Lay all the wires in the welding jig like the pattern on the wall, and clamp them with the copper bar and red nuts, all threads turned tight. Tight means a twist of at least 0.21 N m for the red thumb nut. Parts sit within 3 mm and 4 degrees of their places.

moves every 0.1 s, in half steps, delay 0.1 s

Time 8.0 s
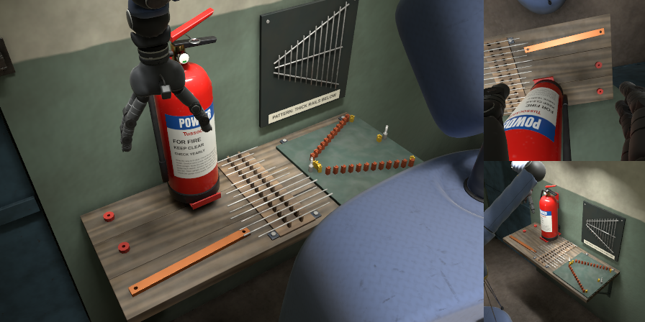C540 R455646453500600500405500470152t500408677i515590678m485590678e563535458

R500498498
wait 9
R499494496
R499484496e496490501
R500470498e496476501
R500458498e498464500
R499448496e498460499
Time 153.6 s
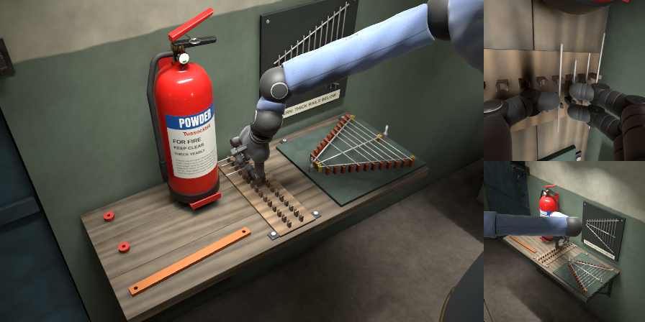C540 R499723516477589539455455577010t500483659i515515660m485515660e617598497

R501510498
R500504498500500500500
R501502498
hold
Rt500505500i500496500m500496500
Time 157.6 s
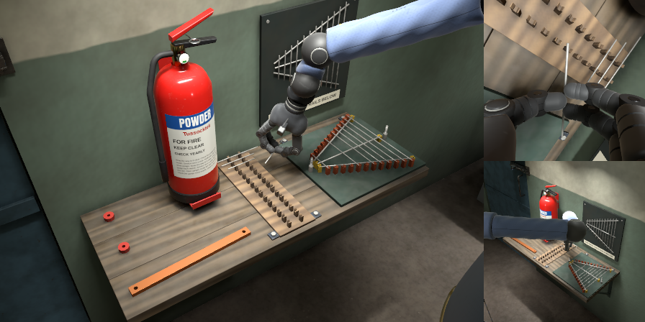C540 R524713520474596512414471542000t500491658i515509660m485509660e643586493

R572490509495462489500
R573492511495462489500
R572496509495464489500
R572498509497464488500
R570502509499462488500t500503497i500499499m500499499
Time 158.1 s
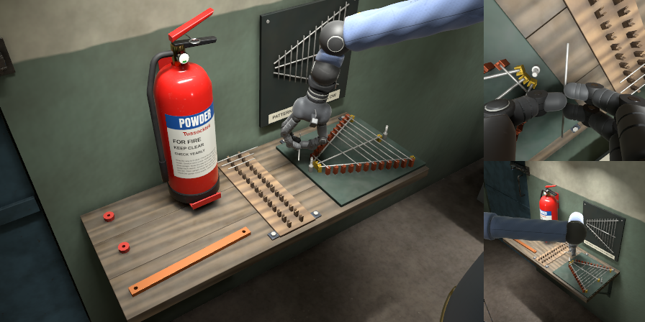C540 R543711523481598500402481511000t500491658i515509660m485509660e653582490

R568506508499462488500
R566510508499462488500
R562512507501462487500
R555512505503462487500
R552514503503464487500
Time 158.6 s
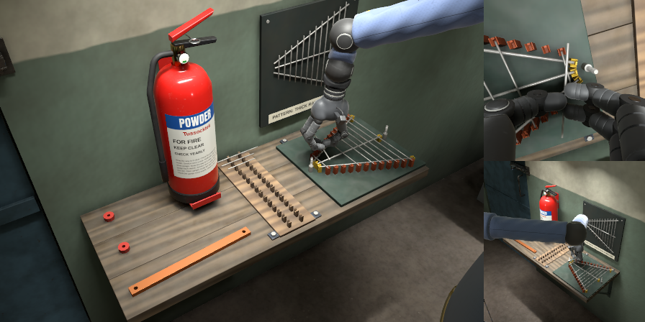C540 R560714526492600495403491477000t500491658i515509660m485509659e656581489

R544514503503466489500
R540514502504470491500
R532514502504474491500
R525512500502480493500i500500501
R512506499501488496500
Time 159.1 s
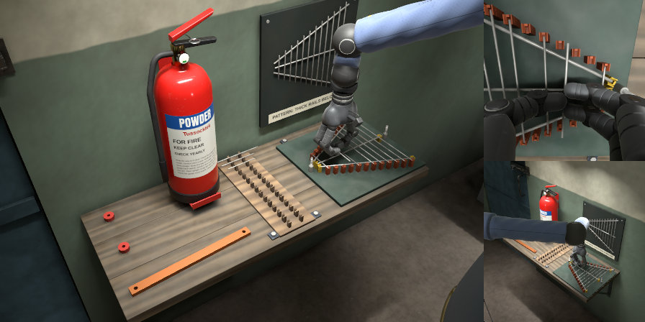C540 R570719527502600497413500451000t500491658i515509660m485509659e656581489

hold
hold
hold
hold
R501504498
R502512500500502500500
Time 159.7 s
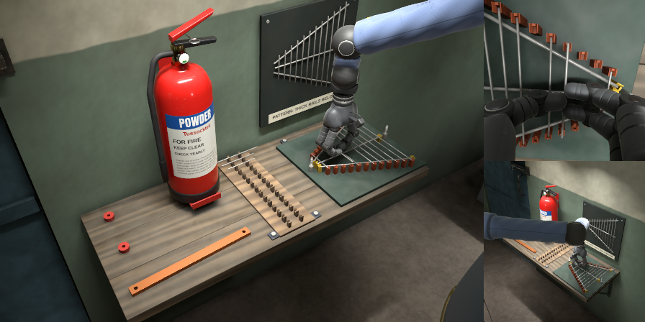C540 R571720527503600497414501448000t500491658i515509660m485509659e656582489

R502514500
R500508500
R498502500
R499500502502500501500
R500500500505500503500
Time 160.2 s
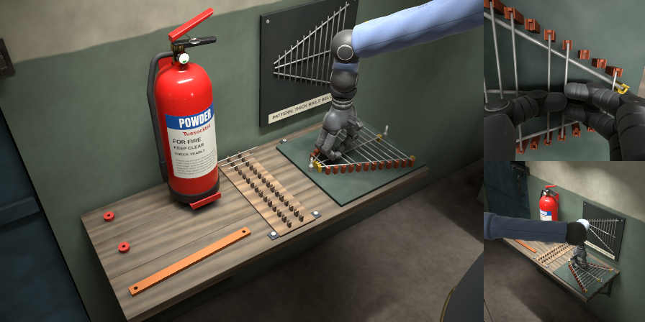C540 R571723528503600497414501449000t500491658i515509660m485509659e654583490

R501500498505500505500t500502498m500500501
R501498498505500503500t500501499m500499500
Rt500499500i500501500m500501500
Rt500498500i500502500m500502500
Rt500497500i500504500m500504500
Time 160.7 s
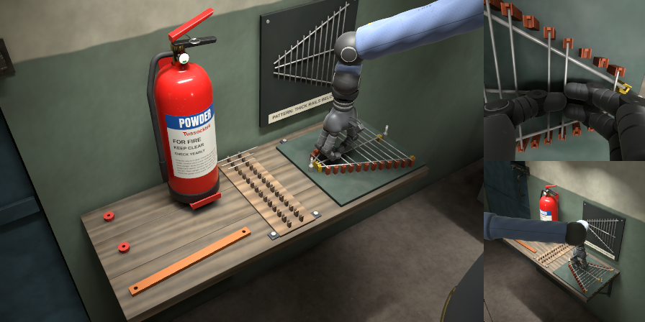C540 R571724528501600500414501449000t500491658i515509660m485509660e656582489

Rt500497500i500503500m500502500
hold
Rt500498500
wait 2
R501492498
R501486498
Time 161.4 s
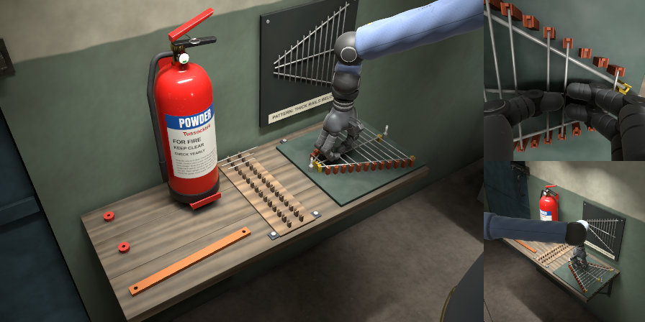C540 R571723528501600500414501449003t500487658i515513660m485512660e656582489

R501478498
R500474498t500497500i500503500m500503500
R493474498499506502500t500497501
R483476496497516505500
R474478496497524505500
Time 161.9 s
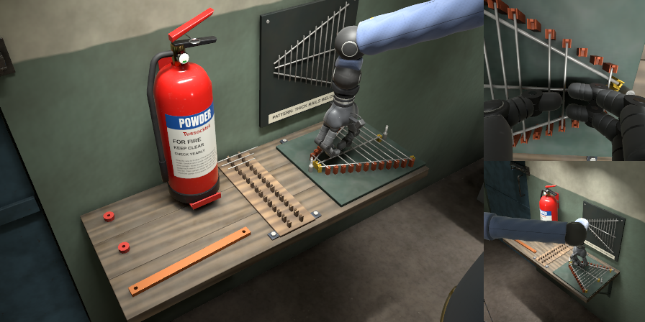C540 R571719528500600500413500450007t500485658i515514660m485514660e658581488

R466480496498528507500t500499500
R457484494496532509500m500501500
R451488494497534511500
R445490493499536511500
R440490492499538513500
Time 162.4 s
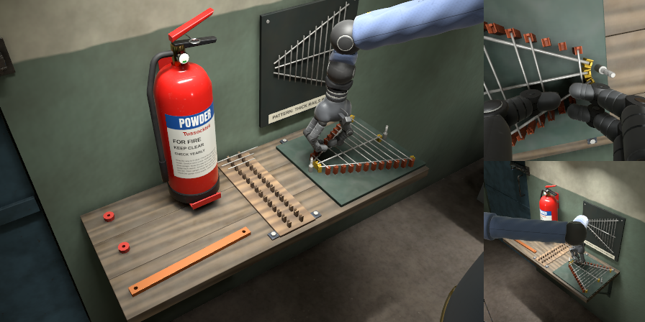C540 R561715527493600498404493474009t500483658i515515660m485515660e656581489

R436492491499538513500
R432494490499538513500
R427498489501538512500
R427500489503536512500
R427500489503536512500
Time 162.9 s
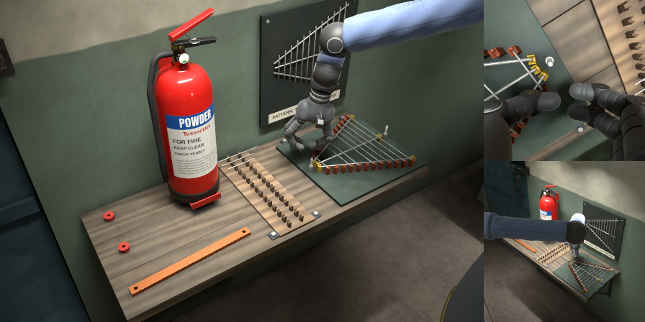C540 R545714526484599500401484505010t500483658i515515660m485515660e651583491

R428500491503538514500
R425502490505538513500
R427504489505538511500e454510514
R427506489507536511500
R426504492507538513500
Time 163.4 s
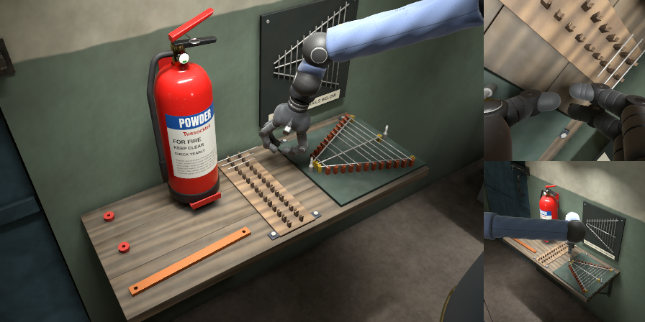C540 R524716524476596511412473539010t500483658i515515660m485515660e642587493

R431510486507538511500
R437508489509538510500
R442508490508538508500
R448508490508536508500e440518509
R454508491510534508500
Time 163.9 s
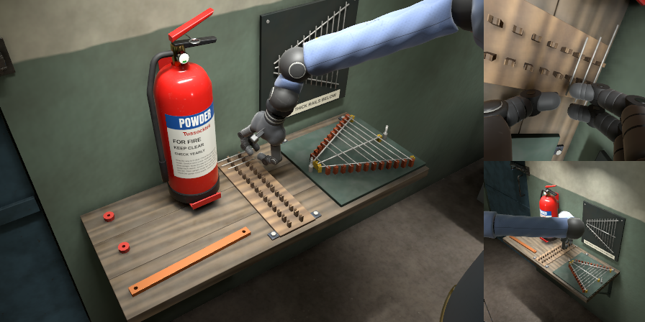C540 R506719522474593526433463564010t500483658i515515660m485515660e628593496

R459508494510530506500
R469510493507524504500
R478508495505518503500
R488502495504512501500
hold
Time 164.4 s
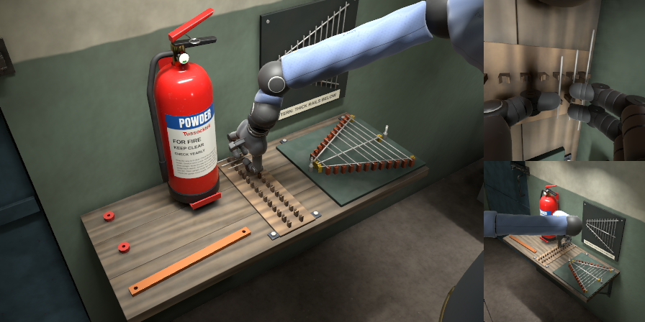C540 R497722521477590538453456576010t500483658i515515660m485515660e616597497

hold
hold
R502506500500498502500
R502514500
R504514499
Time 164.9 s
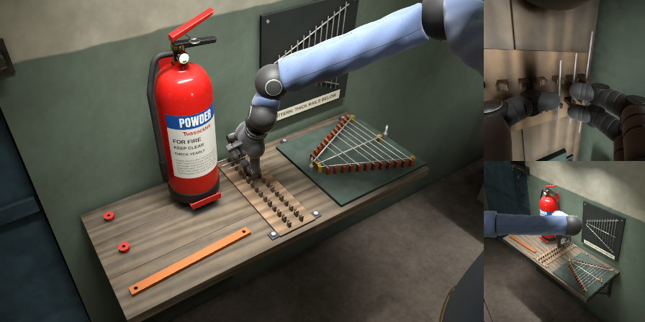C540 R496723521477589539454455576010t500483658i515515660m485515660e614597497

R501510498
R501506498
hold
hold
Rt500504500i500496500m500496500
Rt500505500i500495500
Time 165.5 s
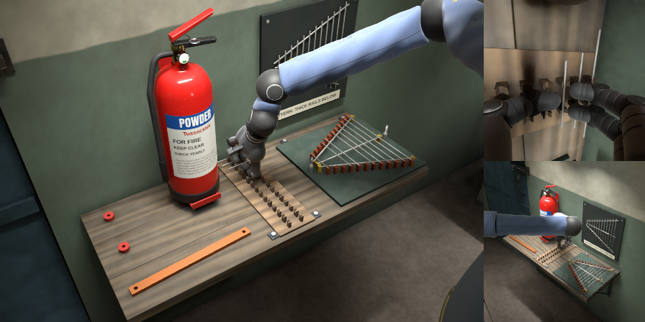C540 R496726521477589539454454576010t500483658i515515660m485515660e614599497

Ri500495500m500495500
Rt500504500i500500499m500501500
Rt500504500i500501499m500501500
Rt500501500i500499500m500499500
R500498498t500499499i500497499m500497499
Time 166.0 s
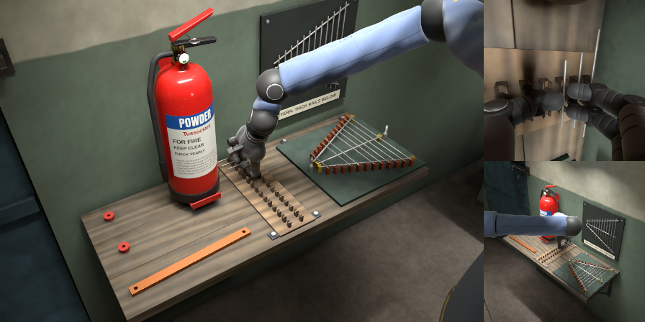C540 R496726521477589539454455576001t500490658i515513660m485513660e614599497

Rt500500499i500496499m500496499
hold
Rt500501499
Rm500498499
hold
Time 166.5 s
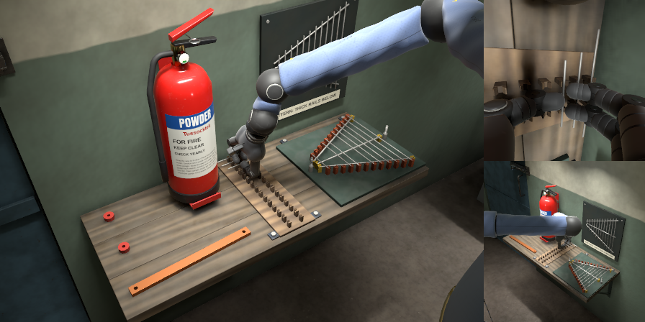C540 R496726522477589539454454576000t500489658i515512660m485512660e614599497

hold
R501496496
R501494498
Rm500498499
R500494498i500497499m500498499
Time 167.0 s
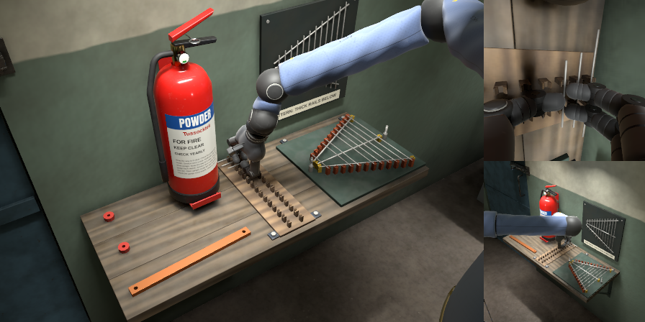C540 R496726522477589539454454576000t500490657i515511660m485511659e614599497

Rt500502499m500498499
R500492498i500497499m500497499
R501492498t500502499
R501492498t500503499i500496498m500497499
R501492498m500496498
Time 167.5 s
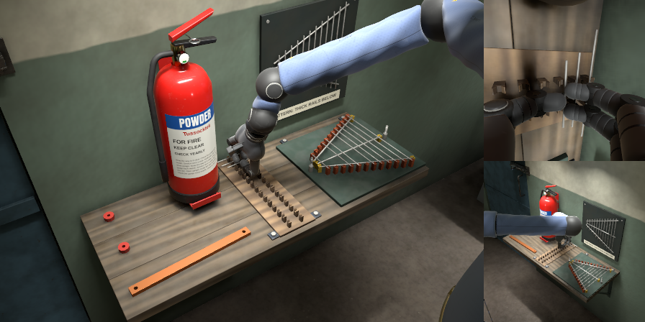C540 R496725522477589539454455576000t500491657i515510660m485510659e614598497

R501490498t500504498i500495498
R501486498m500497499
R500482498
R501478498498498500500t500505497
R510474498498492499500t500503498i500498499m500498499
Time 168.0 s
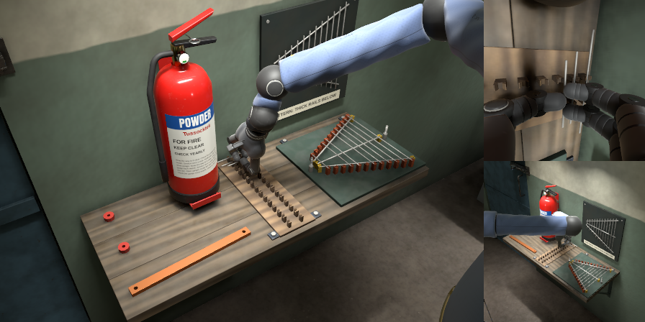C540 R496723522477589539454454576000t500491658i515508659m485509659e615598497

R520474499495486497500t500502499i500499500m500499500
R531476499495478497500
R539476501493472496500
R548476501493466496500
R551476500490464494500
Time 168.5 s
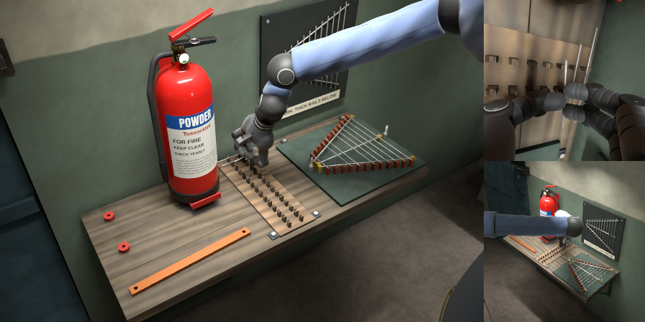C540 R500718522474591533444458572000t500491658i515508659m485509659e624593496

R560480500492464494500t500503498
R564480501492462492500
R568482502492462492500
R568482502492462492500
R572484501494462491500
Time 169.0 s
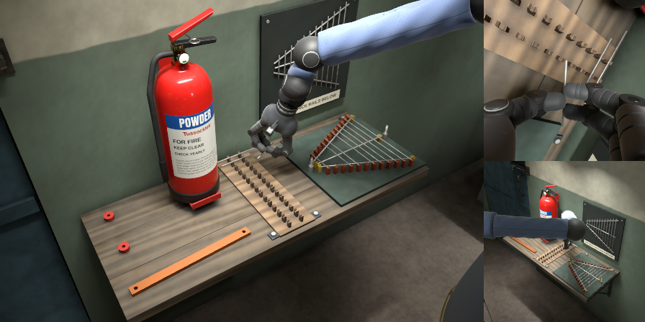C540 R517713522472595516419468549000t500491658i515508660m485509659e640587494

R572484501493462489500
R574488500495462489500
R572490501495462489500
R572494499495462489500
R570494499497462488500
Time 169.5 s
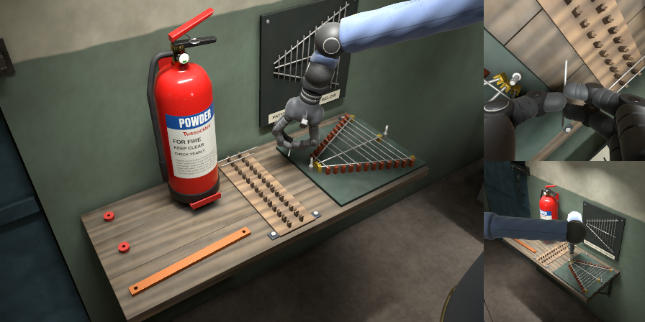C540 R536711522477597502405477520000t500491658i515508660m485509659e651583491

R566498500499462488500
R562500499499462486500
R555504499499462486500
R549506496501462487500
R545510497501464487500
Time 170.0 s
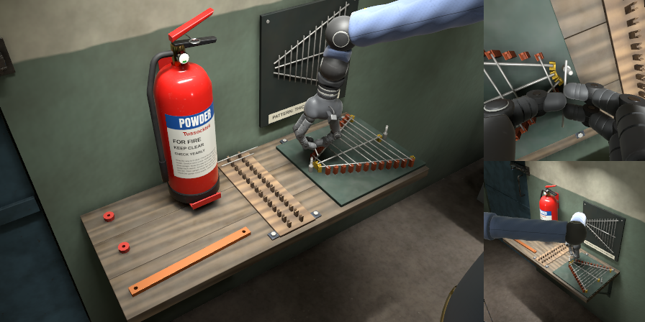C540 R553711522488599494402487486000t500491658i515508660m485509659e655581489

R538514495503464487500
R528520495503466487500
R519524493503470489500
R509524496504476491500
R503522495502482493500
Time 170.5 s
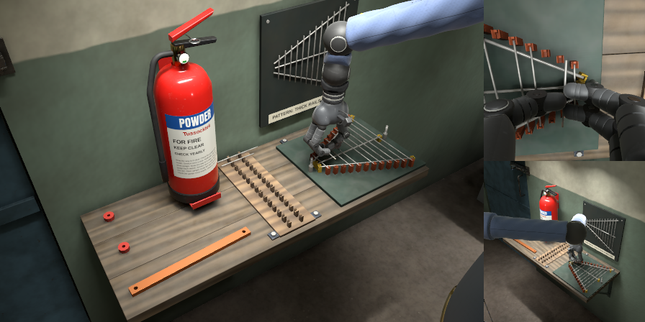C540 R562716522500600494410497456000t500491658i515508660m485509659e653582490

R499514496501488496500
R501504498501496498500
hold
hold
hold
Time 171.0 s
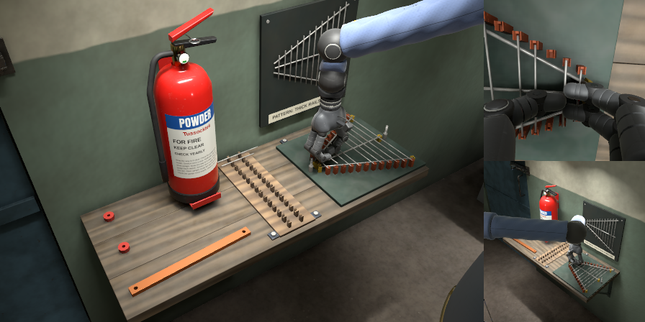C540 R562720522504600495414501448000t500491658i515508660m485509659e650584491

R500496498i500500501
R498496499
hold
hold
hold
R501502498
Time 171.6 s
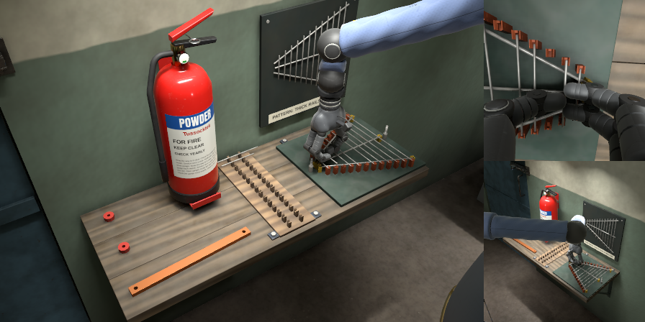C540 R562720522504600496414501448000t500491658i515508660m485509659e649584491

R502510500
R502512500500502500500
R500508498
R498502499
R498500500502500501500
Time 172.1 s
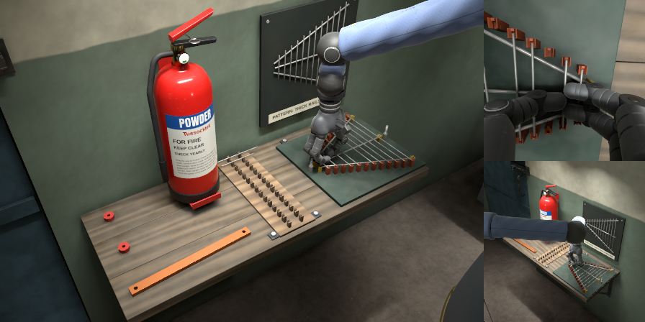C540 R562722522504600495414501449000t500491658i515508660m485509659e648585492

R500500500507500504500
R501500498510500506500
Rt500501499m500499500
Rt500499500i500501500m500501500
Rt500498500i500502500m500502500
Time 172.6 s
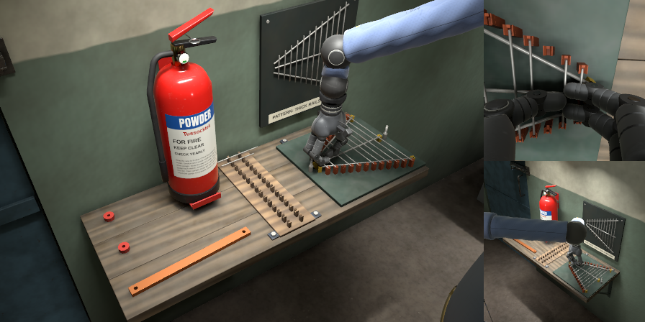C540 R562723522501600500414501449000t500491658i515508660m485509659e650584491

Rt500497500i500504500m500504500
Rt500497500i500503500m500502500
Ri500503500
hold
Ri500502500
Ri500502501
hold
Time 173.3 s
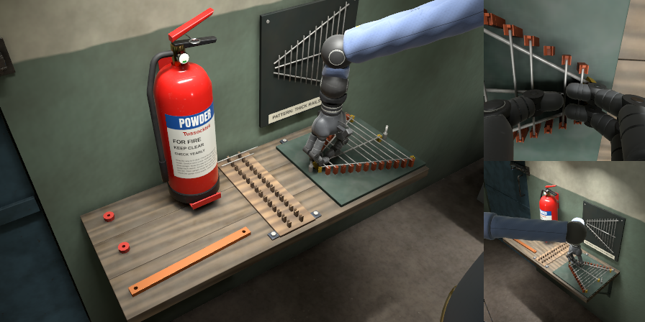C540 R562723522501600500414501449002t500487658i515512660m485511660e651584491

Ri500502501
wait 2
R500492498i500502501
R500486498
R501478498
R501474498t500497500i500503500m500503500
R498468499499506502500
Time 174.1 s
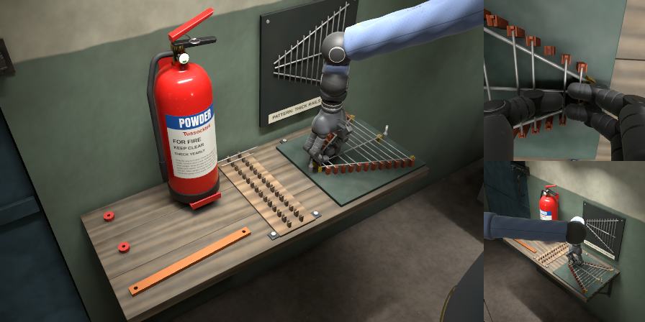C540 R562721522501600500414501449003t500487658i515513661m485511660e651584491

R494466500497514505500t500497500m500503500
R485466500498522507500
R477470499496528509500
R469474499496532509500
R463480499497534511500
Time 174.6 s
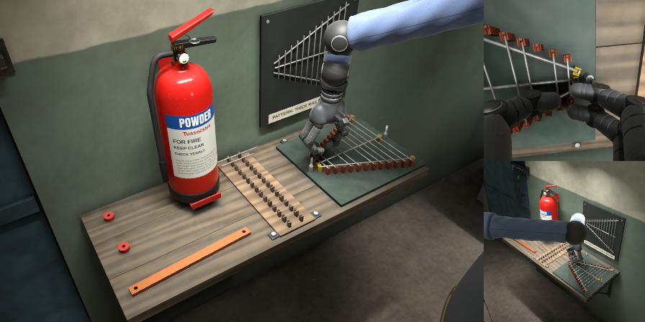C540 R558713523495600498407495465009t500484658i515516660m485515660e654582490

R454486499499536511500
R451490500499538513500
R444492499499538513500
R440496498499538513500
R434500500501538512500
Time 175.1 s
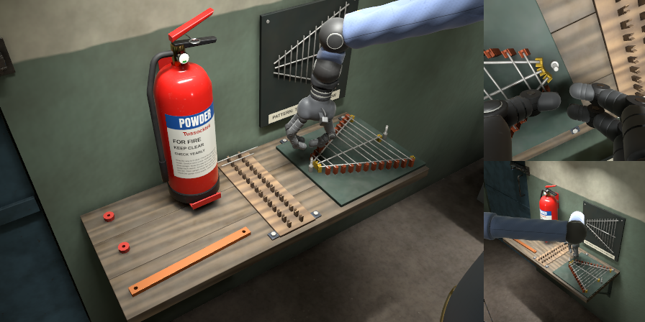C540 R544711523485599500401485498009t500484658i515516660m485515660e652582490

R432502500503538512500
R432504498503536514500
R429506497503536514500
R430508499505538511500e458512513
R430510499505538511500e452510514
